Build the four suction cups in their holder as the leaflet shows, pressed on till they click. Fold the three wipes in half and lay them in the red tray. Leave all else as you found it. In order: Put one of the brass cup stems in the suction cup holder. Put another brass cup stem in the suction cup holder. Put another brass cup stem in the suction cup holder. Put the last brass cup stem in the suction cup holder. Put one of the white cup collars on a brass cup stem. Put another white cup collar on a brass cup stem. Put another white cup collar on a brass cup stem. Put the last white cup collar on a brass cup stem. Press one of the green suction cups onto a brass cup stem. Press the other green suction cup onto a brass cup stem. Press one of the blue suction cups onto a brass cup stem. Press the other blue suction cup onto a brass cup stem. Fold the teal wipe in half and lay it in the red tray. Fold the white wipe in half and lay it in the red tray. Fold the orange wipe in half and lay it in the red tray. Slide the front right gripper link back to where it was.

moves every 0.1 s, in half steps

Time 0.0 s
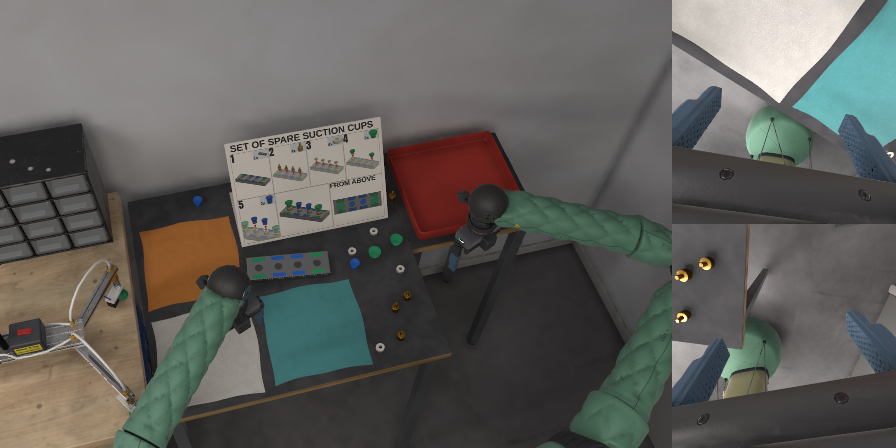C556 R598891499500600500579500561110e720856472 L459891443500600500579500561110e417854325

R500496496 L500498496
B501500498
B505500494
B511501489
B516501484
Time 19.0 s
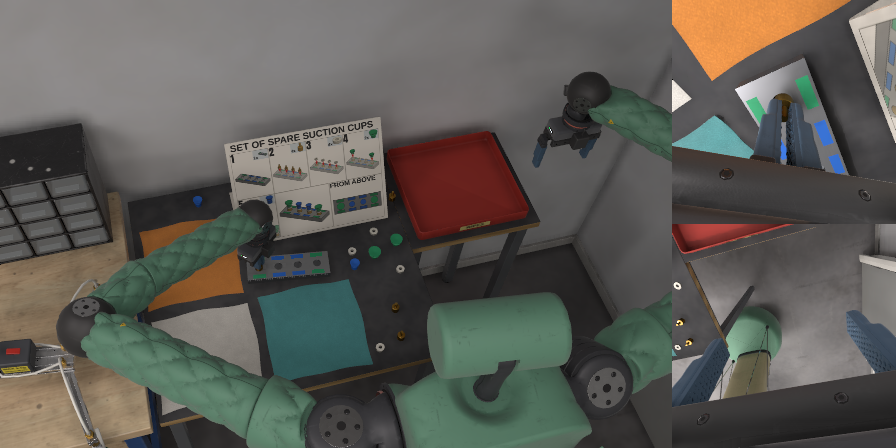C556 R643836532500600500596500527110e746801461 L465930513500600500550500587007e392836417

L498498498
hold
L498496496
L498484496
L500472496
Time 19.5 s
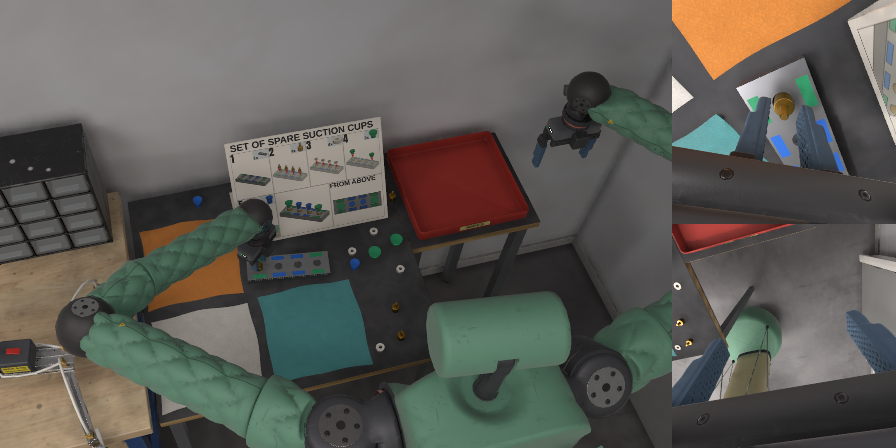C556 R643836533500600500596500527110e746801460 L465928513500600500550500587026e392835416

L507460495
L515456494
L538466486e509488521
L563482479e514494532
L580490475e521502543
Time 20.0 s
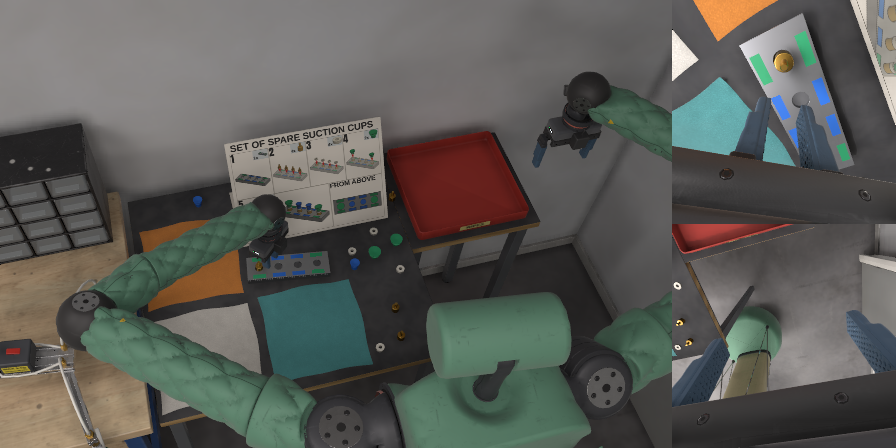C556 R643836532500600500596500526110e746801460 L475920510500600500550500587026e393832418

L586496472e524506547
L586498470e526506550
L586496470
L586498470
L584498472
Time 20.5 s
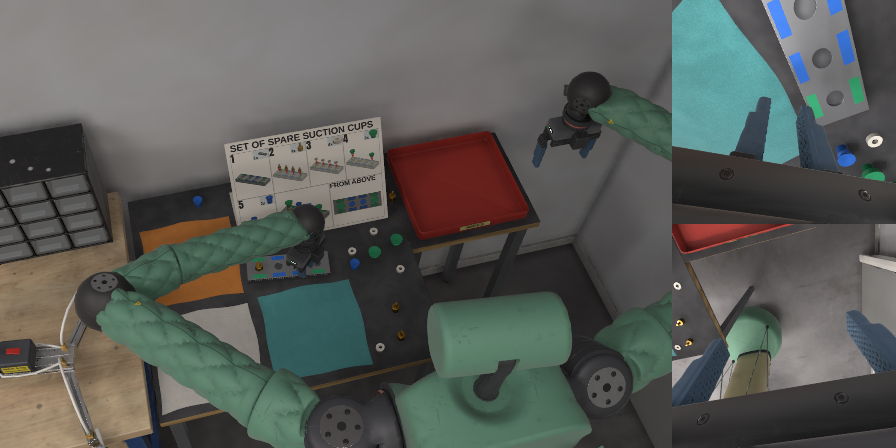C556 R643836532500600500596500527110e746801461 L499920503499600500550500587026e399833429

L586498470e537512557
L588498470e539508559
L588498470e545510562
L588498470e547510562
L588496472
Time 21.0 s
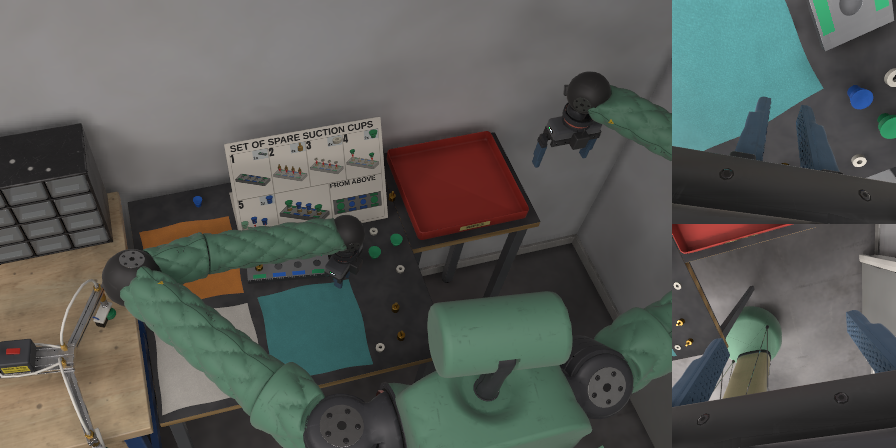C556 R643836533500600500596500526110e746801461 L520920497499600500550500587026e409835444

L586498472
L584498472
L584498470e559516560
L582498472500498498500e563512558
L580498471e562516554
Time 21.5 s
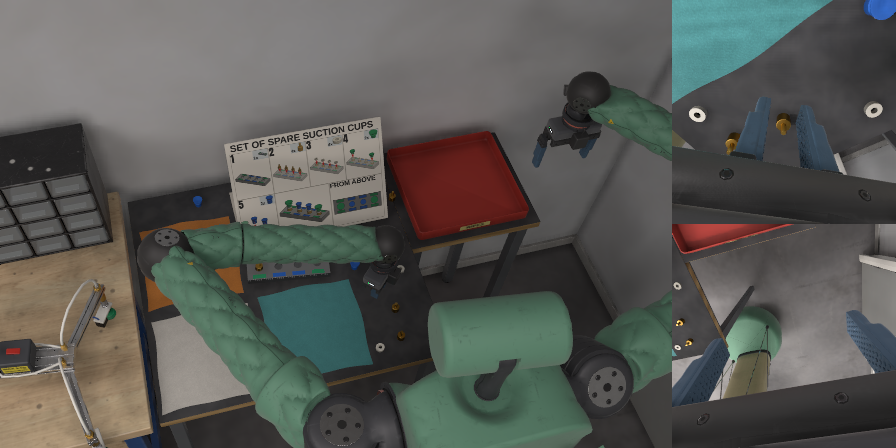C556 R643836532500600500596500527110e746801461 L545920489500600500549500587026e424838460

L567502476e555518545
L553508480e548518536
L532516488
L517524492
L505524495
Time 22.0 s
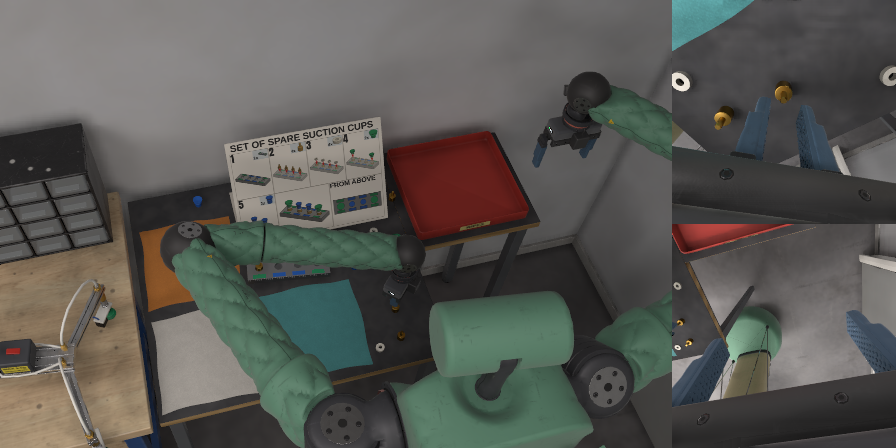C556 R643836532500600500596500527110e745801461 L556925486500600500549500587026e433842467

L500520496
L498510498500500500500
hold
hold
hold
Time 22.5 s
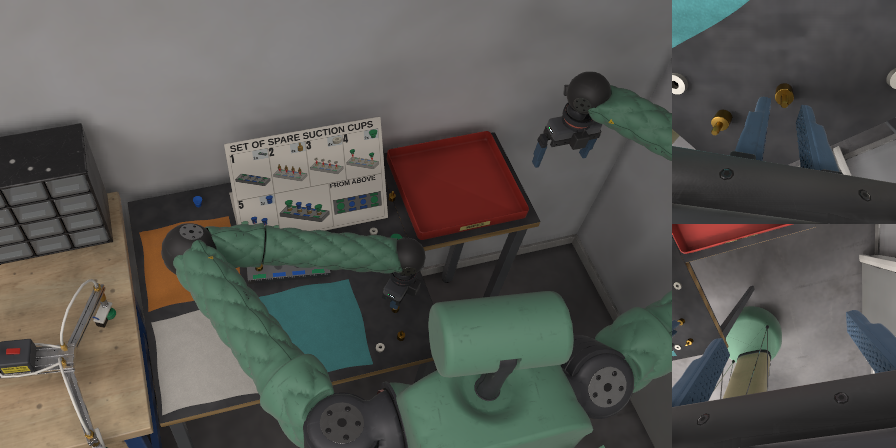C556 R643836532500600500596500526110e745801461 L556927486500600500549500587026e434844467

L500504498
L498512498
L498520498
L498520498500502500500
L498518498
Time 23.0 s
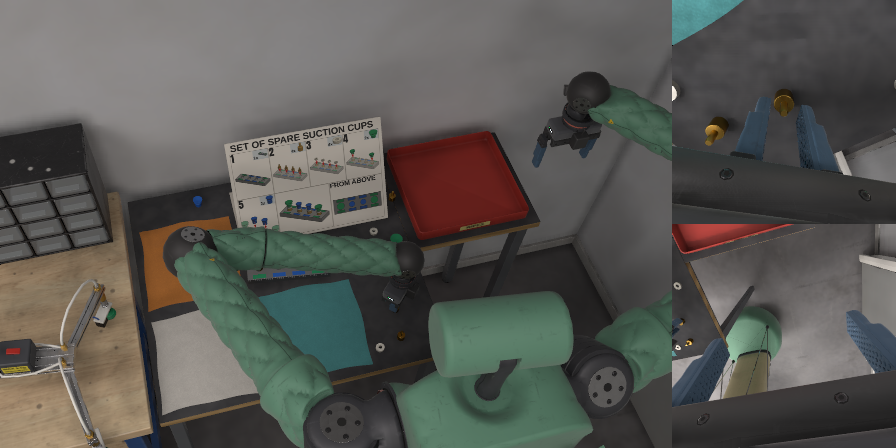C556 R643836533500600500596500527110e745801461 L556931486500600500550500587026e434847467

L498512498500500500500
hold
L498500498
L498498498500500500474
hold
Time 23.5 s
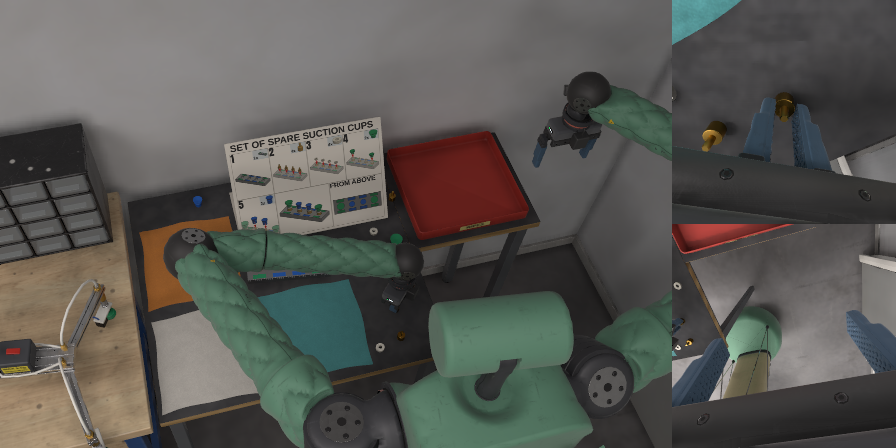C556 R643836532500600500596500527110e745801461 L556933486500600500550500587008e435848467

hold
hold
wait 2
L500484498e502490504
L500470498e500482504
L498454498e500474504
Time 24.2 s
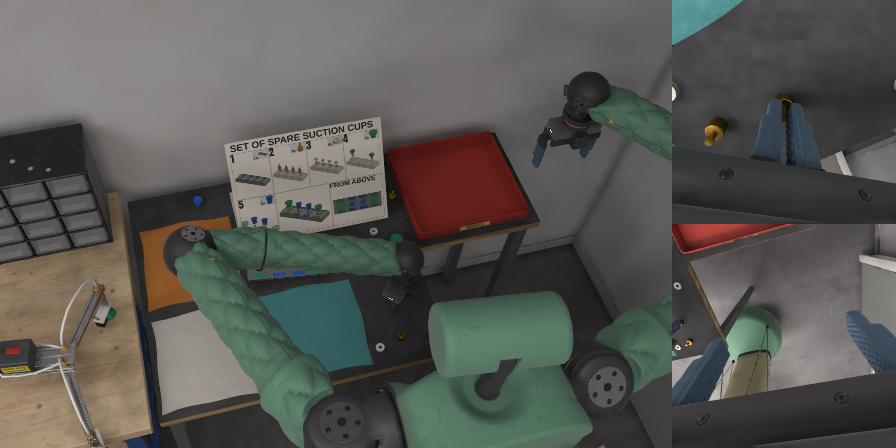C556 R643836533500600500596500527110e745801461 L556930486500600500550500587007e434846467

L494446497e498470502
L477444503
L458452513
L435474520
L418488526
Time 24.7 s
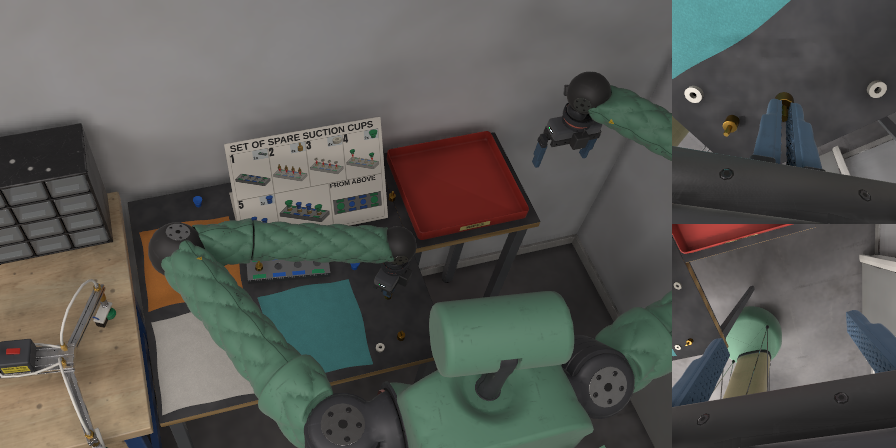C556 R643836532500600500596500527110e745801461 L547919489500600500550500587007e427838462

L412498530e448490451
L412498532e451490452
L412498532e452492450
L414496530e454492450
L412498530e456490450
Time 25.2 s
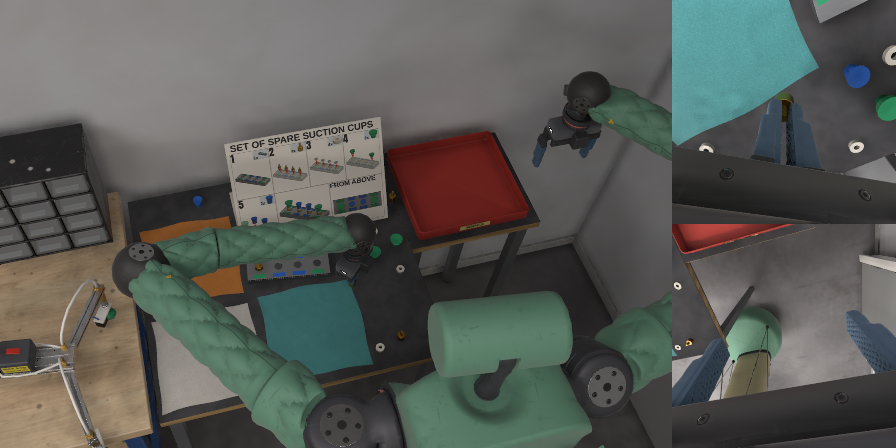C556 R643836532500600500596500527110e746801461 L524919498500600500550500587007e412835447

L414498528
L412498530
L414498530
L414498528e474494463
L412498530e474492463
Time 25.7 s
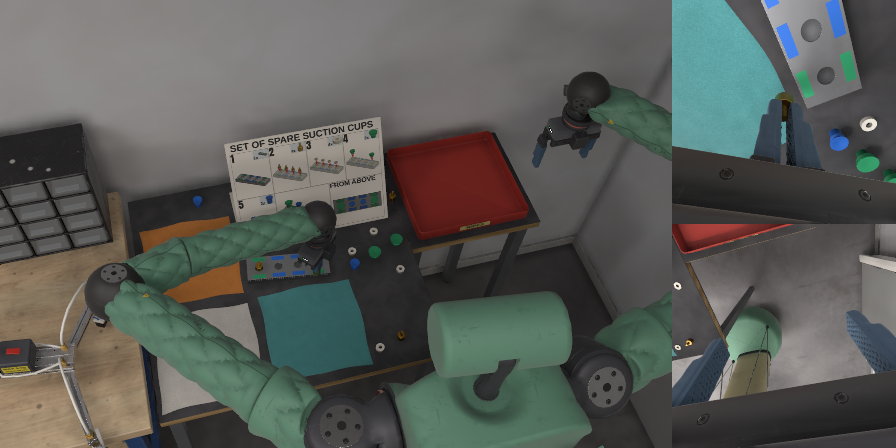C556 R643836532500600500596500527110e746801461 L501919506500600500550500587007e402833434

L414496528502500500500e478496465
L420498527e483502472
L429498524e489504478
L439502519e492506485
L458510513e498508496
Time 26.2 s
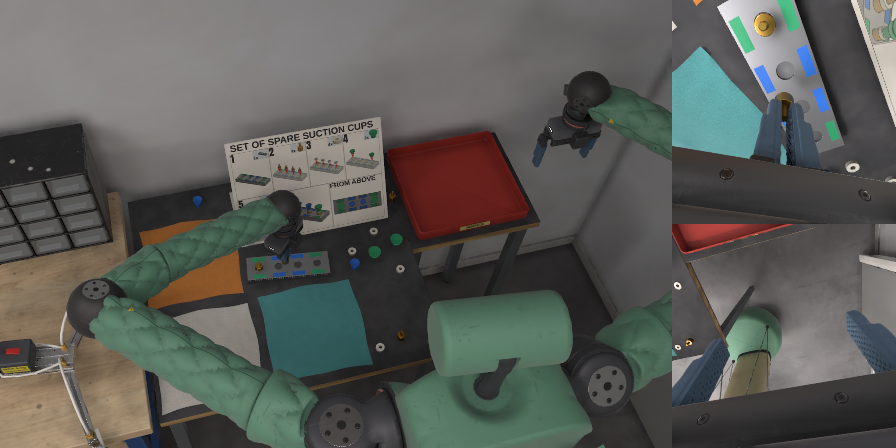C556 R643836532500600500596500527110e746800460 L481919513500600500550500587007e396832424

L475520505e503514504
L492518503e507510511
L498520498e507516511
L498508498e507510511
Le507506511
